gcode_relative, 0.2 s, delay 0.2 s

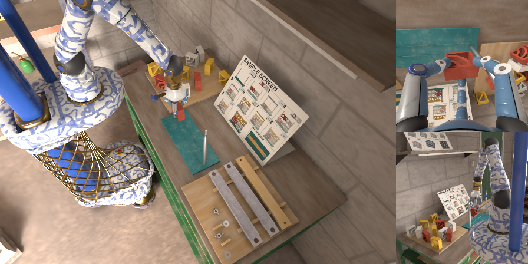R 386 -242 169, 5 14 -99, 50 85 15, 45, tips 0 -33 147, 29 15 147, -23 13 148. Base. Camera 116 -928 992, 28 51 -81, 88 -48 0

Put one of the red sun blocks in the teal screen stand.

G91 G1 X0.1 Y3.7 Z-24.4 A0.0 B0.0 C0.0 S30.2
